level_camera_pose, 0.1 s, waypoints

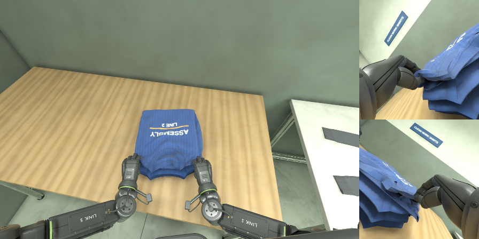R 64 662 292, -12 70 70, -11 -71 70, 0, tips 13 41 101, 17 47 105, 2 45 104, -10 41 102, -23 43 92. L -172 669 309, 0 70 71, 1 71 -70, 0, tips 15 -38 102, 18 -50 106, 5 -47 105, -11 -42 103, -24 -44 91. Base. Head -6 52. Camera 756, 0 78 62, 100 0 0
R516665323488570570489429570000t500500500i500500500m500500500r500500500l500500500 L457667327500570571501571430000t500500500i500500500m500500500r500500500l500500500 B500500500 E500500

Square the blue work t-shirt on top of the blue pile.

R516666323t506531477i499476488m502490495r500499500 L457668327499571571501571429000t504467476i498525488m499512494 E501500
